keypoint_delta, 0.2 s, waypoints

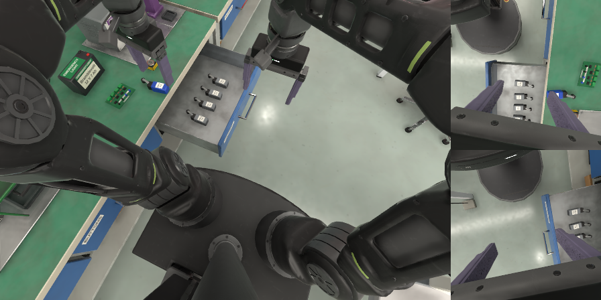R 114 458 348, 0 100 0, -92 0 40, 110. L -193 456 407, 0 100 -1, -84 1 55, 83. Camera 1525, 0 93 36, 100 0 0

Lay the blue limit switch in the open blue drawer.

R500500500 L490520519521500505479500499
